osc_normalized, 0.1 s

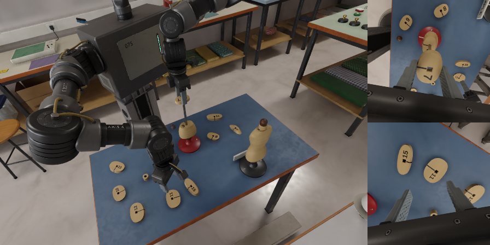R 480 -239 122, 0 1 -100, 34 -94 -1, 67. L 331 -2 308, -1 0 -100, 94 -35 -1, 43. Base. Camera 834 -407 809, -56 44 -71, 70 71 -11

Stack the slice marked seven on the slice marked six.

[0.000, 0.000, 0.000, 0.000, 0.000, 0.000, -0.22, -0.002, 0.005, -0.022, 0.000, 0.000, 0.000, 0.29, 0.000, 0.000, 0.000]
